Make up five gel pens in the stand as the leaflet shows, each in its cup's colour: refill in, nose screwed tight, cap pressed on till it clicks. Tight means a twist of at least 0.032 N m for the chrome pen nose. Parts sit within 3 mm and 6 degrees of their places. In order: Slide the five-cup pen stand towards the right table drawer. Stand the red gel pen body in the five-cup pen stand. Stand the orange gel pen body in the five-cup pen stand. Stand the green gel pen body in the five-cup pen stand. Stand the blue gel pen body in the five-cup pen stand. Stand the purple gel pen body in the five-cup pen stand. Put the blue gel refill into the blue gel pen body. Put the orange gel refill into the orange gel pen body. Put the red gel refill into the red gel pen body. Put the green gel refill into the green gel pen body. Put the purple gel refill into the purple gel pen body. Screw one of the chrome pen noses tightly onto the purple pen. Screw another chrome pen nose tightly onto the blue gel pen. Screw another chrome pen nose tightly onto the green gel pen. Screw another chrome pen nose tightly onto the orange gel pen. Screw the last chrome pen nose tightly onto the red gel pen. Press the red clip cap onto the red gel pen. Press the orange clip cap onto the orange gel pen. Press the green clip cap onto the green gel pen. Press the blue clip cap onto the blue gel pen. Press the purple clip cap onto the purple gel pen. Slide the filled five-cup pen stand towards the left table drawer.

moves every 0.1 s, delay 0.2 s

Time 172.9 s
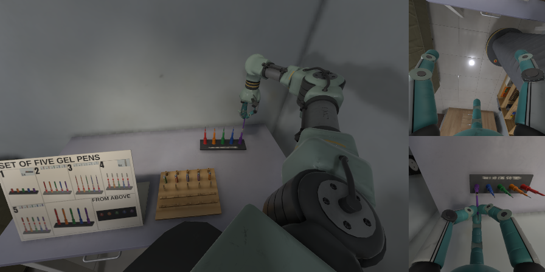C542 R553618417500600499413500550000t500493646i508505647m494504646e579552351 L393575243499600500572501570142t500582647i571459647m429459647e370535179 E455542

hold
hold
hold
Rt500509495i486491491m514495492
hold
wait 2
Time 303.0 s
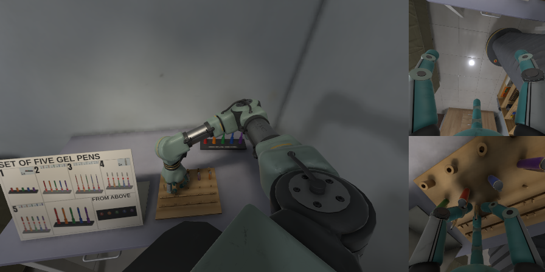C542 R471657343499600500562500421020t500482647i516509647m485509646e537576360 L393574243500600500572500570142t500582647i571459647m429459647e371534179 E455542

Rt500506500i495498500m504497500
Rt500505500i495498500m504498500
Ri495497500m504498500
Rt500502499i499499499m501499499
Rt500507496i493495495m508495495
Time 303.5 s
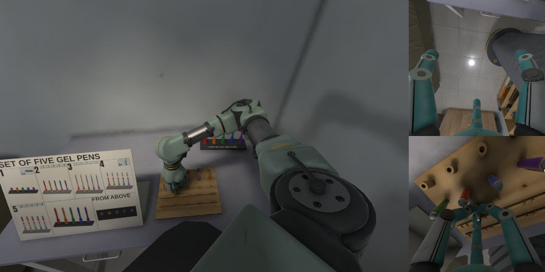C542 R471657343499600500562500421006t500490647i510506647m490506647e537576360 L393574243500600500572500570142t500582647i571459647m429459647e371534179 E455542

Rt500512493i487492491m514492491
Rt500515491i482490488m518489488
Rt500514492
hold
hold
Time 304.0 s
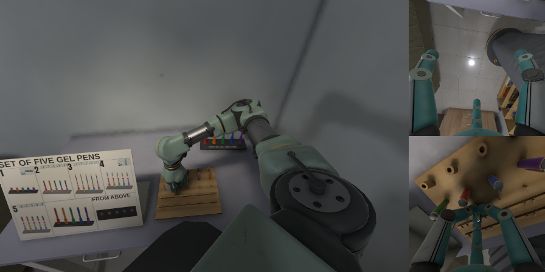C542 R471657343499600500562500421003t500492646i508505646m491506646e537576360 L393574243500600500572500570142t500582647i571459647m429459647e371534179 E455542

hold
R501497499
R501489499
R502478500
R504464503500501500500
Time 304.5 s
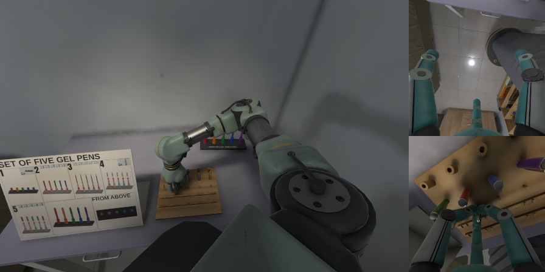C542 R471656343499600500562500421003t500492646i508505646m491505646e537576360 L393574243500600500572500570142t500582647i571459647m429459647e371534179 E455542

R507455509
R516456525500503500500
R527463542500505500500
R535469555500506500500
R538473560500507500500
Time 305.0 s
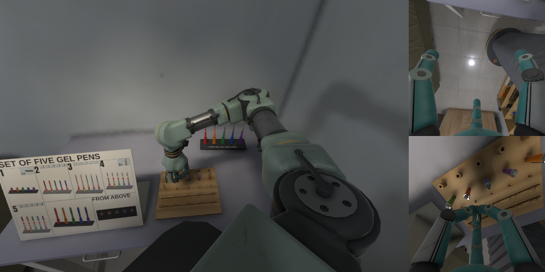C542 R476640351499600500559501420003t500492646i508505646m491505646e544566362 L393574243500600500572500570142t500582647i571459647m429459647e371534180 E455542

R538474561500506500500e534484495
R538476562500506499500e528485495
R538476562500506500500e523488495
R538478562500506500500e518489496
R538478563500506500500e512491497
